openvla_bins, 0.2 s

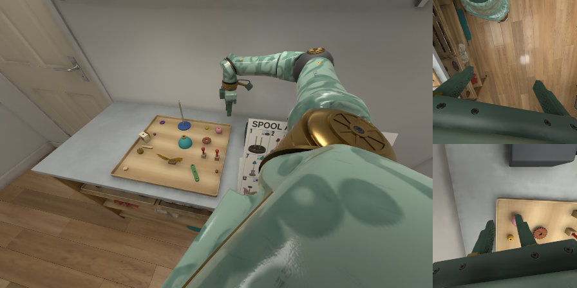R 61 -165 723, 2 67 74, 8 74 -67, 37. L -383 249 78, 0 67 74, -57 61 -55, 110. Base. Head -55 48. Camera 550, 0 -67 -74

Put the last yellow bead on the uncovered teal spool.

88 138 137 127 122 123 87 128 128 128 128 128 128 255 128 128 128 128 128
